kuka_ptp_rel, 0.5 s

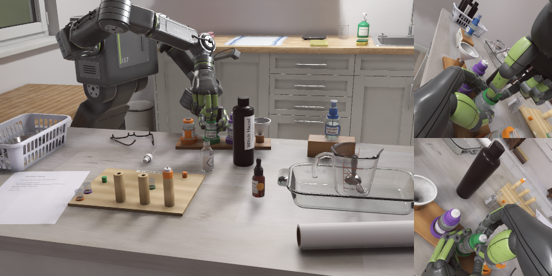R joints 112 18 -121 96 79 -87 127, 526 -131 98, -1 0 -100, 62 -78 0, 12, tips 14 33 124, 24 61 125, 6 60 125, -10 43 56, -22 42 51. L joints 39 13 -68 99 -23 -47 145, 526 -130 62, 39 -89 -25, -91 -40 0, 32, tips 15 -24 124, 24 -70 125, 7 -72 126, -10 -43 56, -22 -42 51. Torso joints 422. Base. Camera 1337 -1301 512, -55 77 -32, 82 57 -3

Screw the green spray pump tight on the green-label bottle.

R: PTP_REL {A1 0.11, A2 0.45, A3 -0.06, A4 0.57, A5 -0.67, A6 0.70, A7 -1.03}
R: GRIP(0.0)
R: SET_thumb({thumb_x -1.9, thumb_y -4.7, thumb_z 3.1})
R: SET_index({index_x 0.2, index_y 2.5, index_z 1.2})
R: SET_middle({middle_x 0.1, middle_y 2.1, middle_z 1.5})
L: GRIP(16.8)
